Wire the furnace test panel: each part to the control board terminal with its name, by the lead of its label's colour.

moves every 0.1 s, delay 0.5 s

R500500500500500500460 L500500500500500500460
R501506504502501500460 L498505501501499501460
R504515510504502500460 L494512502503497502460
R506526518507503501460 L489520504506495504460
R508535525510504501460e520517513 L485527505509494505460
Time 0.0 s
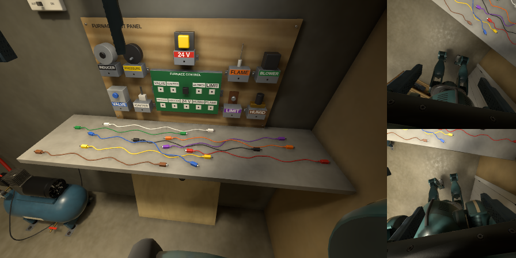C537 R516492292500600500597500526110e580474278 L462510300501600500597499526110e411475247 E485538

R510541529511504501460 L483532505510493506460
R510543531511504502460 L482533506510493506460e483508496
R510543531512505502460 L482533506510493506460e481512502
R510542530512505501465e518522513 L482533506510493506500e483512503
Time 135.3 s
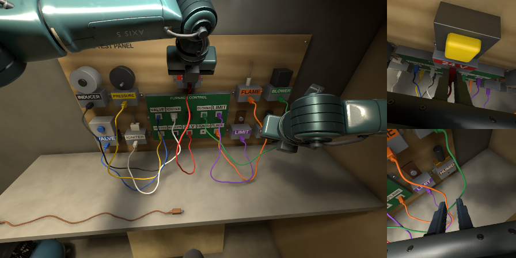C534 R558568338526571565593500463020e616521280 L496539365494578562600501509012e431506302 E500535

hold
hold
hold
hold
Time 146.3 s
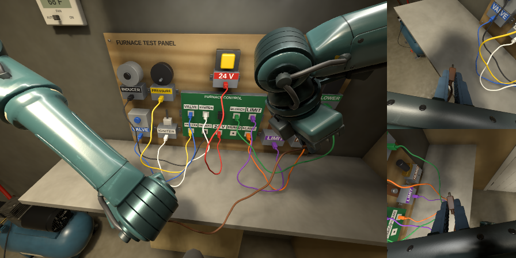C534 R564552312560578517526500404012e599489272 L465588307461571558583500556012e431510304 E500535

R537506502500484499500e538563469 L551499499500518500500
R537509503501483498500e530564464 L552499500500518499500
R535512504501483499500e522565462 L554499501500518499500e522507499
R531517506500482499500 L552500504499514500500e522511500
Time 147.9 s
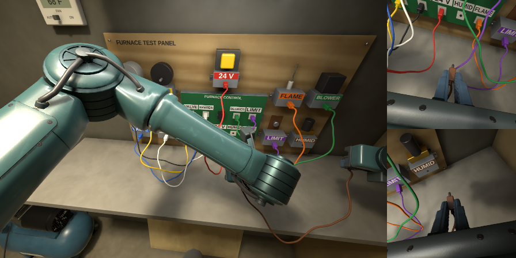C534 R602585327518578561596500473012e633546231 L534589332507572569599499490012e462519305 E500535

R500503519500499500500 L501500522
R500501510 L501500512
R500500503
hold
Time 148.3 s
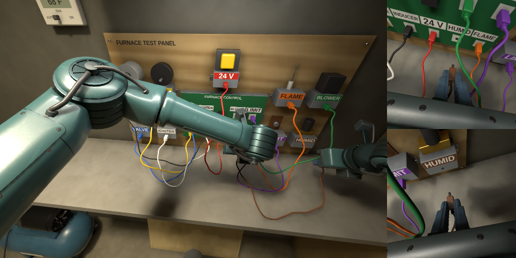C534 R599594341508578563599500487012e633539244 L536589352507572569599500490012e462524306 E500535

L499500500
hold
hold
R501500500
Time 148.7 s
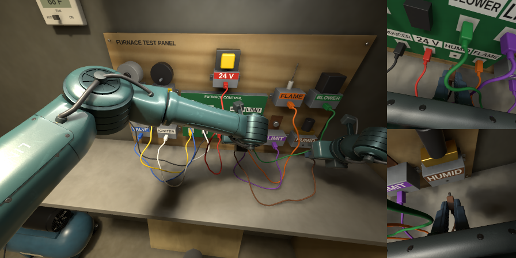C534 R599595348507578563599500489012e632538249 L536589360508572569599499490012e463526306 E500535

hold
hold
R500500499
hold
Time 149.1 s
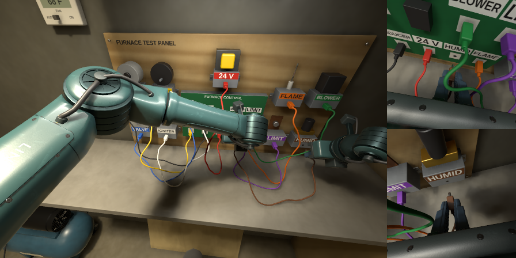C534 R599595348507577563599500488012e632538249 L536589360508572569599499490012e463526306 E500535

hold
hold
R501499507 L501500505501500500500
R502498513 L502500509
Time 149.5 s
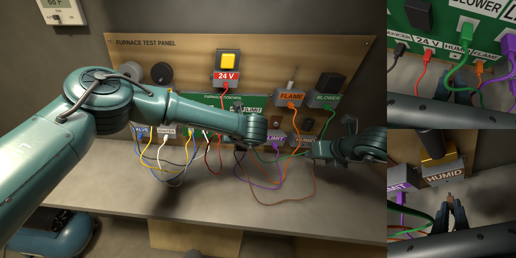C534 R599595348507577563599500488012e632538249 L536589360508572569599499490012e463526306 E500535

R501499513 L502501510501500500500
R501500510501501500500 L501501508
R501501508 L501500507
R501501507 L501500508
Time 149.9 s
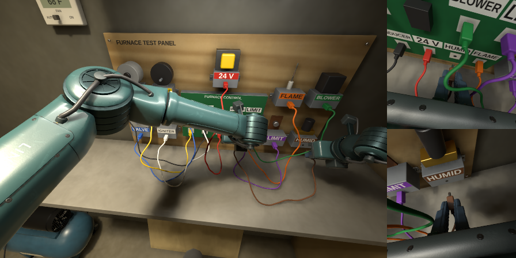C534 R599595349507577563599500488012e632537250 L536589361507571570599499490012e463526306 E500535

R501501508 L501501509
R502501510500500500500 L501501510
R503501512 L501501513
R503501514 L502501516
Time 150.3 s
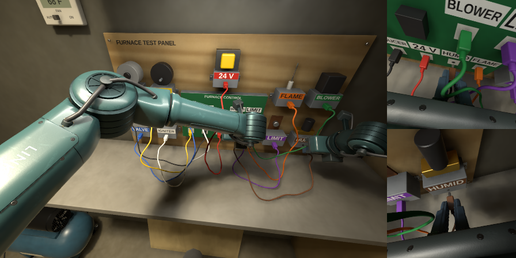C534 R600595354508577563599500487012e631536254 L537589365507571570600499490012e464527306 E500535

R503501513
L501501511502501500500
hold
hold
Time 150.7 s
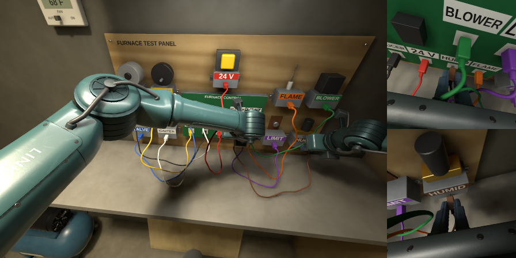C534 R600595357507577563599500488012e630535258 L537589368507571570600500490012e466529307 E500535

R502501504 L501501505
R501501499 L500501499
R501501498 L500501498
hold
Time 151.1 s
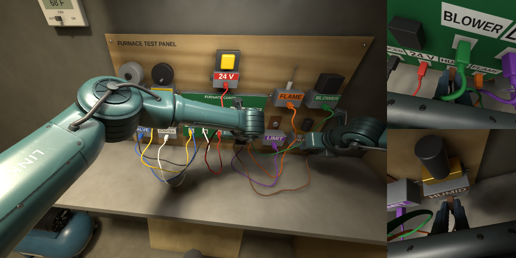C534 R600595358507578562599500488012e630535259 L537589369507571570599500490012e466529307 E500535

hold
R501501499500500500510 L500501499499500500510
R501501499499500500508 L500501498499500500508
L500500499
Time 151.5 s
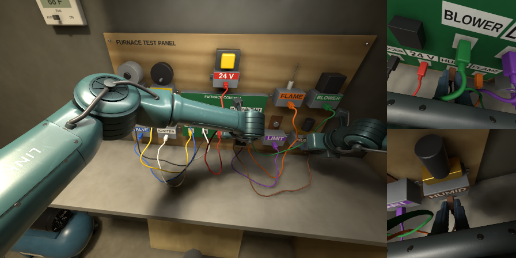C534 R600595356507577563599500488012e630536256 L537589367508570571599500489012e465528306 E500535

R499499500
R499499498 L499499495
R499498495 L498497484
R499497490 L497494470
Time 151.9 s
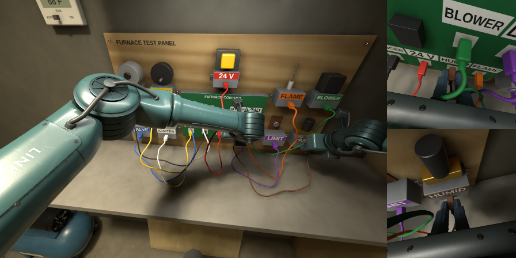C534 R600595356507577563599500488020e630536256 L537590367508570571599500489021e465528306 E500535

R498496486 L496490459
R498496485 L495485453
R498496484501501500500 L496480452
R498496483 L496473455
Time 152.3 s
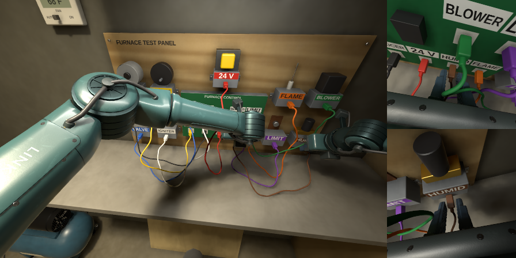C534 R600595355507577563599500488020e630536255 L537589364508570571599500489020e464527306 E500535

R498495483500500500500 L496466459
R498496483 L494461465499499500500
R498496483 L490456472499498500500
R498495484 L481457480500496500500
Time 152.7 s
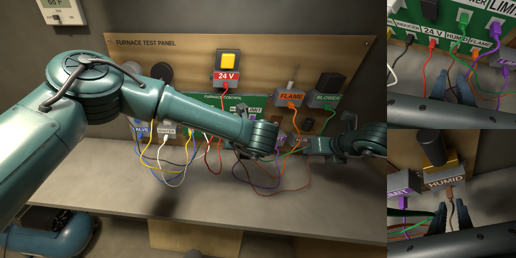C534 R599593349507577563599500488020e632538249 L535583344508570571599500489020e460518305 E500535

R498495483 L469461485500494500500
R498496483500502499500 L459468490499492500500
R499495483501503499500 L452475495499490500500
R501493484501504500500 L448481499499489501500
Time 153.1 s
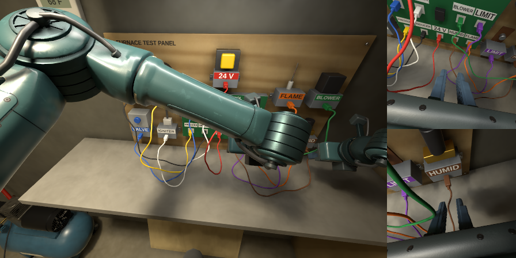C534 R598592341507577563599501488020e633541242 L532566329507570571600500490020e457506301 E500535

R503492485501506500500 L446485501500489501500
R504491486501507499500 L445488502500489500500
R505490487501508499500 L444491503499489500500
R507489489501508500500e499507491 L445493504499489501500
